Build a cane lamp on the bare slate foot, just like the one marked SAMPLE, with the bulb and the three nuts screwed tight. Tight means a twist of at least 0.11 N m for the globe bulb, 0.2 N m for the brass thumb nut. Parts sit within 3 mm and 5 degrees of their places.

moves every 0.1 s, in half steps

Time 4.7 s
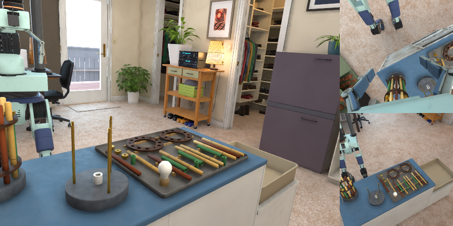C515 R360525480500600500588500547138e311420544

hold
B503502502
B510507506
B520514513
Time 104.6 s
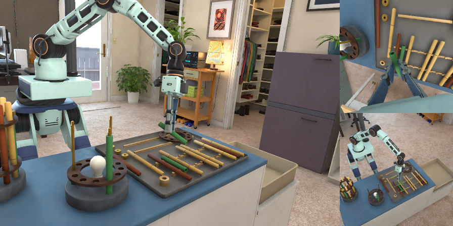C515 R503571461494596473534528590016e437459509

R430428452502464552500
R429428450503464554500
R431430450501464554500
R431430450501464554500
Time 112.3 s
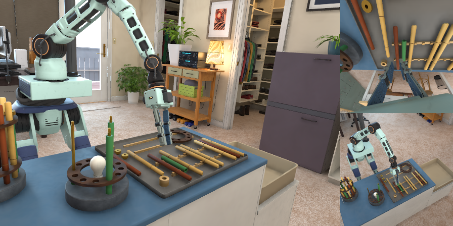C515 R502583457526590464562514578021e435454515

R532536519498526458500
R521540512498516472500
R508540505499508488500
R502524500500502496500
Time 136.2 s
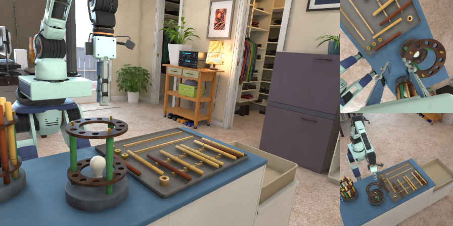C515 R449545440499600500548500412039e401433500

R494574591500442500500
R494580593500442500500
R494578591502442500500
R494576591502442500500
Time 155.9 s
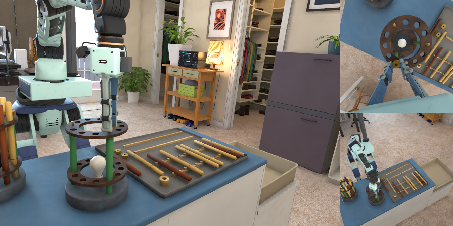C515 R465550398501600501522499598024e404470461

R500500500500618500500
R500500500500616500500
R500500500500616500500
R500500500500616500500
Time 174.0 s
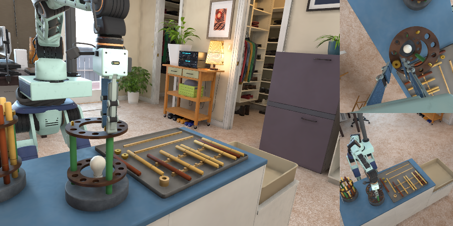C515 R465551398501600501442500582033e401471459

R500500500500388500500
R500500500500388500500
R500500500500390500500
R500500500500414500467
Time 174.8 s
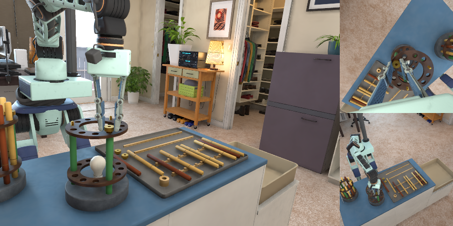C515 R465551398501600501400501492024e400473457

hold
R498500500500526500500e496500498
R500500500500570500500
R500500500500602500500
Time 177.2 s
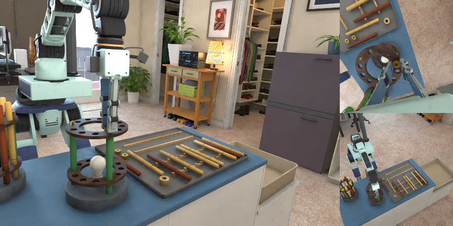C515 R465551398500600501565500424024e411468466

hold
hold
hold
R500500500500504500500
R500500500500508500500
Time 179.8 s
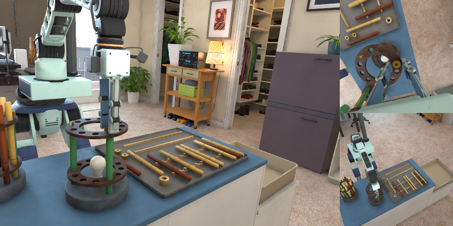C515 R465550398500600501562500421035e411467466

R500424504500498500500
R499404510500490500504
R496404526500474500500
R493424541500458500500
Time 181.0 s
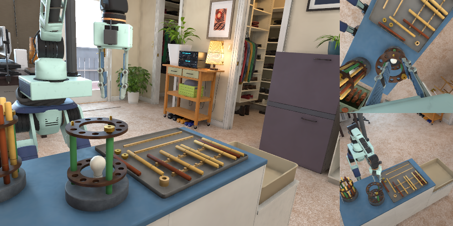C515 R461536424501600501600499508039e398442481

R493534555500442500500
R495532555500442502500
R493532555500442502500
R493532557502440500500
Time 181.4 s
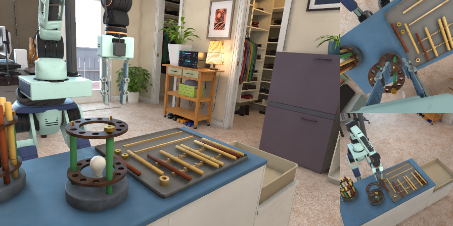C515 R460542435500600500589500546039e395438485

R493532555502442500500
R492532553500442500500
R495534555500442500500
R495534555502442500500
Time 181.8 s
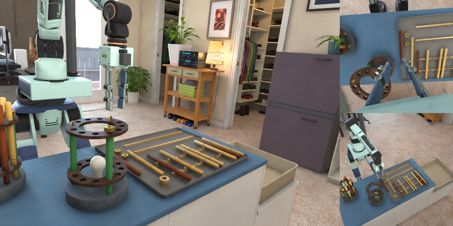C515 R458550449500600500555500583039e392436487

R493532555502442500500
R493532555500440500500e490498499
R493532555500440500500
R493534555500442500500
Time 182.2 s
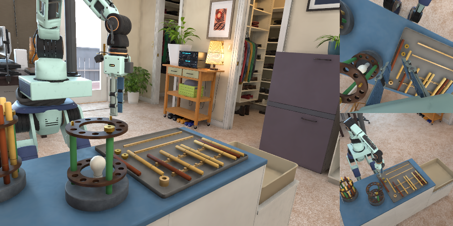C515 R456558461500600500512500599039e390435488

R493536555500444500500
R495542557500442500500
R494566553502444502500
R494588545502452502500
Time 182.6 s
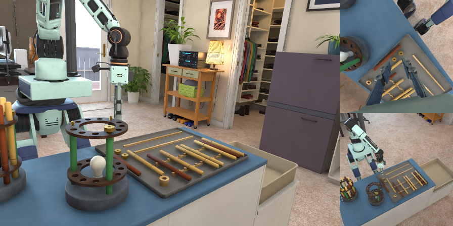C515 R455568473500600500469500595039e393437486

R497604530500466500500
R498602518500480498500
R499580508
R500552502
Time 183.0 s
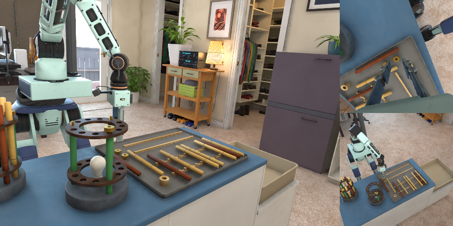C515 R454589478500600501452499588039e404447480

R500524500
R500506500
R500500498
R500500498
hold
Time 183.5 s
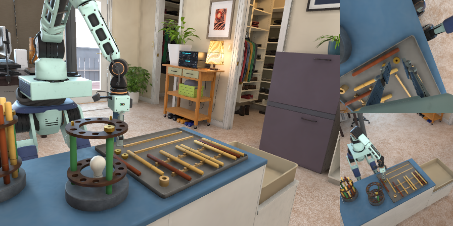C515 R454593478500600501453499588039e406448479

hold
R500510500
R500524500
R502532500
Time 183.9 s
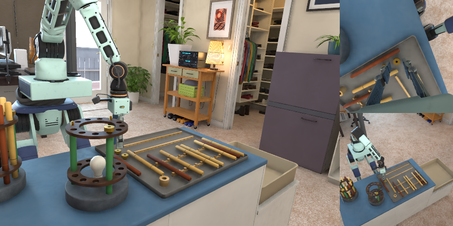C515 R454596478500600501453499588039e407450479

R502534500
R500532500
R500526500e513518493
R500516500e508510495
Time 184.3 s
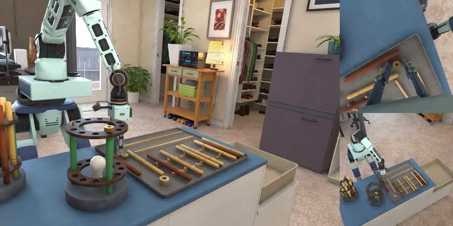C515 R454602478500600501453499588039e412455477

R500506500e504504500
hold
hold
R500500500500498500461
hold
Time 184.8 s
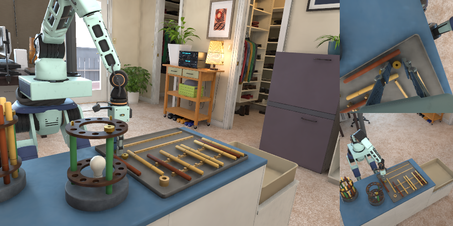C515 R454603478500600501453499588039e412455477

hold
hold
hold
hold
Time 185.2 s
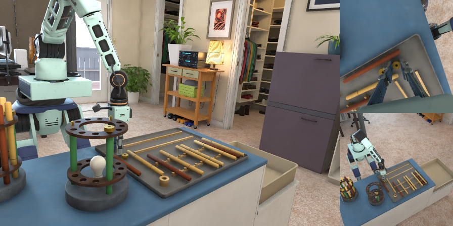C515 R454603478500600501452499588024e412455477

hold
hold
R500480500
R500456498
R499428492500496500500
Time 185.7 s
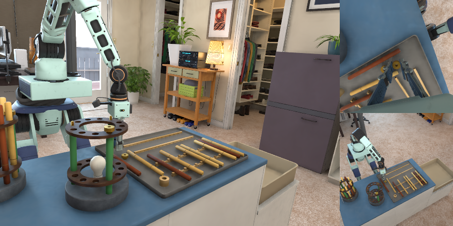C515 R454596478500600501452500588024e409452478

R502406480500490500500
R505396459500482500500
R505400441500474500500
R508408425502466502500
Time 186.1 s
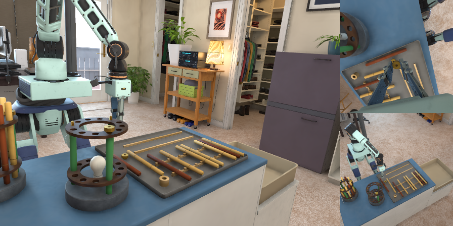C515 R455577470501600500441501581024e395443479

R511412415502460502500e446500475
R510416411500460500500e456506474
R508418411500460500500
R510416411500458500500
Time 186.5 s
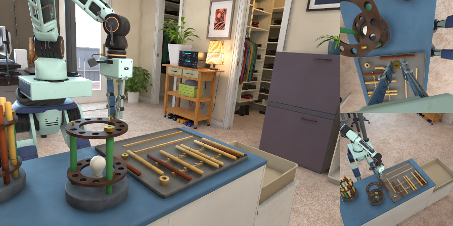C515 R457556449500600501417500556024e385443474

R510420411500460500500
R509428413498460500500
R509442419498462500500
R505482445498476500500
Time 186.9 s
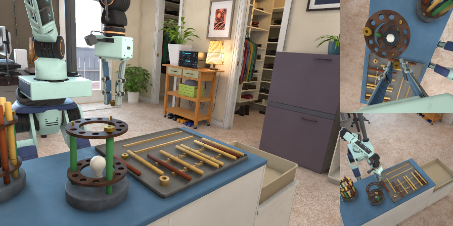C515 R459541431500600501405500531024e383447469

R504520476500490500500
R503524494
hold
R498500500498500500500
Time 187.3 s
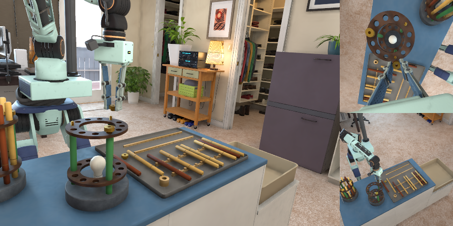C515 R460545429500600501404500529024e384450466

hold
hold
R500500498
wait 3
R500502496
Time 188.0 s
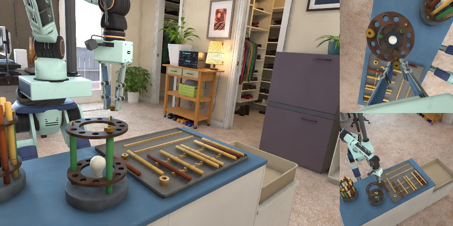C515 R460545429500600500404500529024e384450466

R499504492
R497504490
R497504490
R497504488
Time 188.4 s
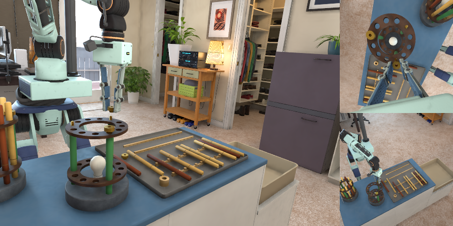C515 R459546427500600500404500529024e384451466

R499506488
R499506490
R500506496
R500508500
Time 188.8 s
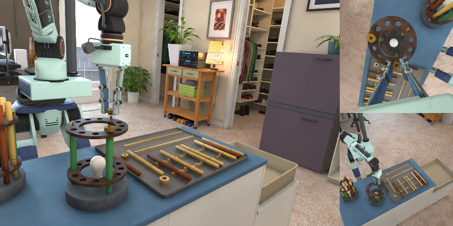C515 R459547425500600500404500529024e384452464

R500510500
R500512500
R500512500
R500500500
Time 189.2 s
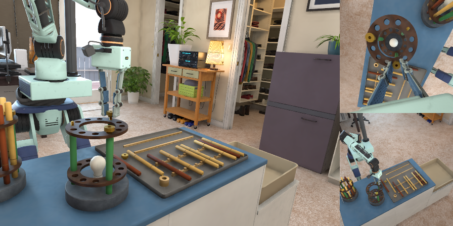C515 R459549425500600500404500529024e384453464

hold
hold
hold
hold
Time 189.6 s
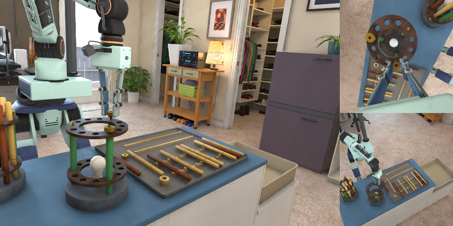C515 R459549425500600500404500529024e384453464

hold
R500500500500508500500
R500500500500546500500
R500500500500586500500
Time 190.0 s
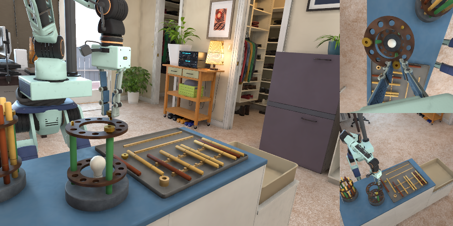C515 R459549425500600500414500551024e385452465

R500500500500604500500
R500500500500608500500
R502500500500610500500
R502500500500610500500
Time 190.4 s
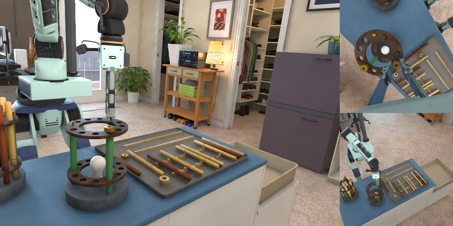C515 R459549425500600501470499595024e390448470

R502500498498608500500e515490517
R500500498498608500500
R502500498500608500500
R502502500500608500500
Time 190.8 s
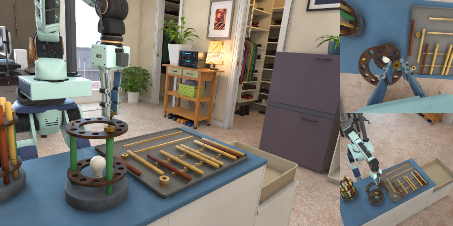C515 R459549425500600501549499587024e393446474

R500502502500610500500
R500500502500608500500
R500500500500608500500
R500500500500610500500
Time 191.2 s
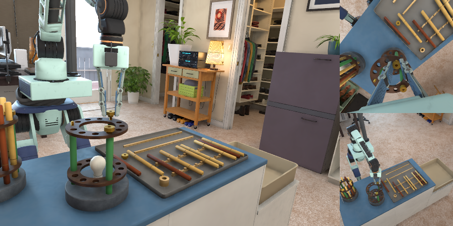C515 R459549425500600501599500512024e398444479

R500500500500608500500
R502500500500610500500
R502500500500608500500e515498515
R500500500500608500500
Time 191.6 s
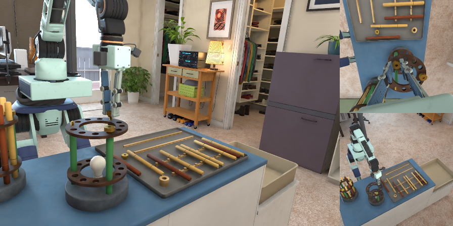C515 R459549425500600501576500435024e402443483

R498500500500610500500
R500500500500610500500
R502500500500610500500
R502500500500600500500
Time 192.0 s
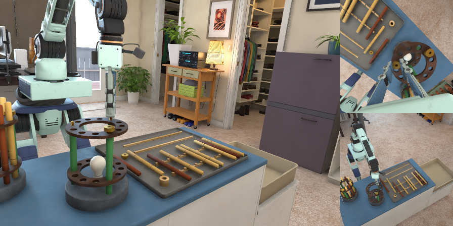C515 R459549425501600501504501400024e407443487

R500500500500562500500
R500500502500522500500
hold
R500500500500500500500
R500500500500500500510
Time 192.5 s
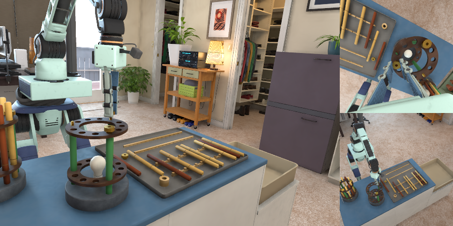C515 R459549425501600501486501401024e408443488

R500500500500500500509
R500500500
hold
R500500500500492500500
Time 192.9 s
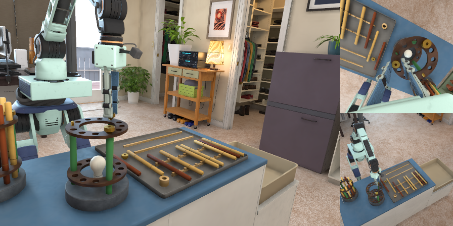C515 R459549425501600500486501401033e408443488

R500500500500452500500
R500500500500410500500
R498500498500392500500e476500478
R498500500500388500500
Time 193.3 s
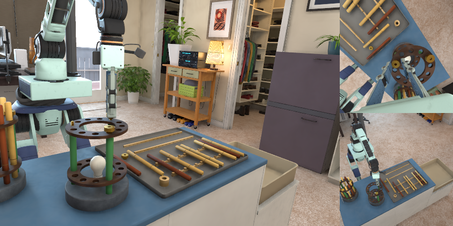C515 R459549425501600501540501408033e405443485

R498500500500386500500
R500502500500388500500
R500502500500386500500
R500500500500386500500
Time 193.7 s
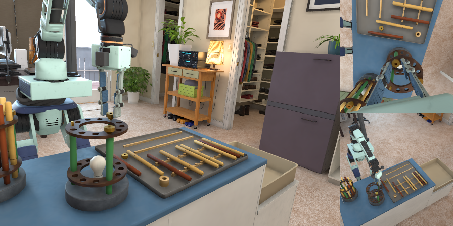C515 R459549425500600501592500461033e401444481

R500500500500388500500e476504478
R500500500500388500500
R500502498500388500500
R500502500500388500500
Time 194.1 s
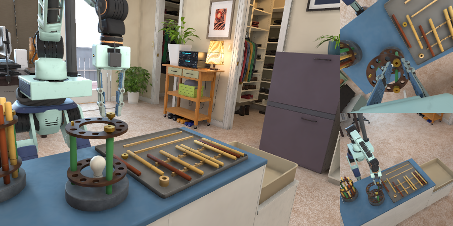C515 R459549425500600501584500554033e396445477

R500500500500388500500
R500500500500388500500e476512478
R500500500500388500500
R500500500500388500500
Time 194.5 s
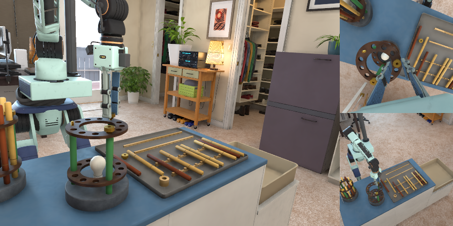C515 R459549425500600500525499597033e392447472

R500500500500388500500
R498502500500388500500
R498502500500386500500e478518474
R500500500500388500500
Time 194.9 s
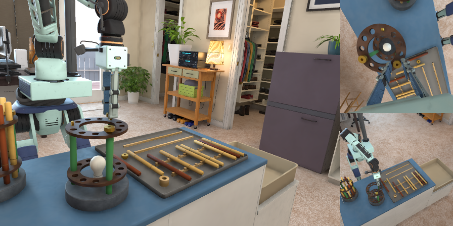C515 R459549425500600500435500576033e387450468

R500502500500388500500
R502500500500396500467
R500500500500434502500
hold
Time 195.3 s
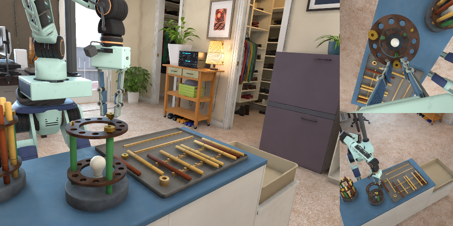C515 R459549425500600500401500516025e384453464

hold
hold
R500500500500500500500
R500500500500508500500
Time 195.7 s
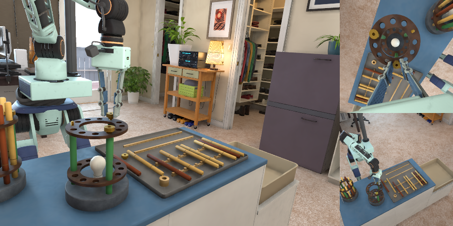C515 R459549425500600500401500515024e384453464

R500500500500548500500
R500500500500592500500
R500500500500612500500e516484519
R502500500500612500500
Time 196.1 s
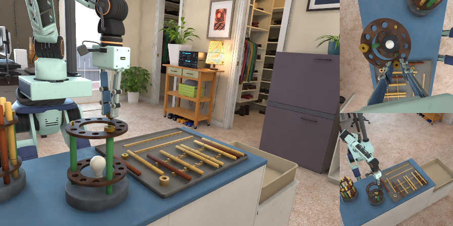C515 R459549425500600501425499566024e387451467

R504500500498614500500
R504500498498614500500
R506500497498614498500
R506500496498612498500
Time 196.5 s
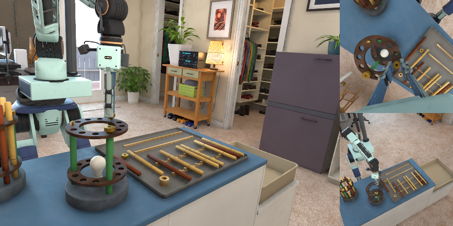C515 R458549426500600501502499600024e391447472

R506500496498614498500e517492517
R505500494498614500500
R503500492498614500500
R503498492498614500500
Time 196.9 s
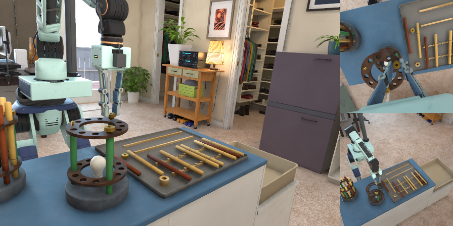C515 R459549426500600502577499563024e396446476

R503498490496614500500
R501498490496616500500
R499500490496616500500
R499500490496614500500
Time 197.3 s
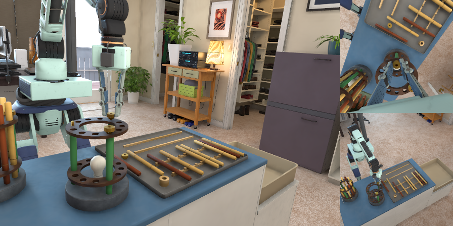C515 R459549426500600502598500482024e400444481

R497498490498614500500
R497498490498614500500e515496515
R495498490498614502500
R495498490498616502500
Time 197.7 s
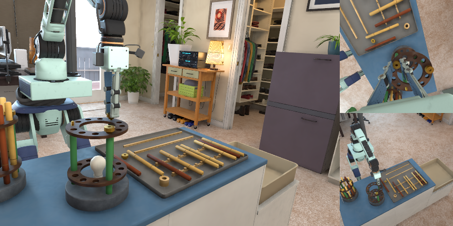C515 R460550426501600502559501419024e404443484

R495498492498614502500
R493498493498616502500
R494498495500614502500
R494498497500606502500
